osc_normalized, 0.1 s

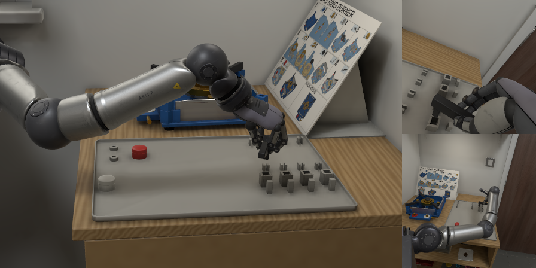R 381 -648 101, 28 24 -93, 62 -78 -1, 7, tips 12 28 104, 20 47 106, 4 48 105, -8 34 48. Base. Camera -400 -1470 549, 57 74 -36, 80 -60 2

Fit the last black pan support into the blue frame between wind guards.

[-0.018, 0.020, 0.013, -0.001, 0.002, -0.219, 1.00, 0.000, 0.000, 0.000, 0.000, 0.000, 0.000, 0.000, 0.000, 0.000, 0.000, 0.000, 0.000, 0.000, 0.000, 0.000]
